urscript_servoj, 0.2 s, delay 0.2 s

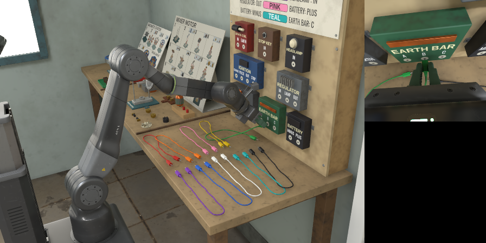R joints -6 34 76 -11 25 15, 748 -10 905, 71 -1 -71, -1 -100 0, 13. Torso joints 261. Base. Camera -46 -1096 1541, 36 83 -42, 91 -42 -6
servoj([-0.1044, 0.6010, 1.3260, -0.1903, 0.4410, 0.2551])
rq_move(224)
set_torso([0.261])
set_base([0.000, 0.000, 0.0000])

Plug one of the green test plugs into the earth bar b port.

servoj([-0.0997, 0.6260, 1.2903, -0.1794, 0.4439, 0.2413])
rq_move(255)
set_base([0.000, 0.000, -0.0003])
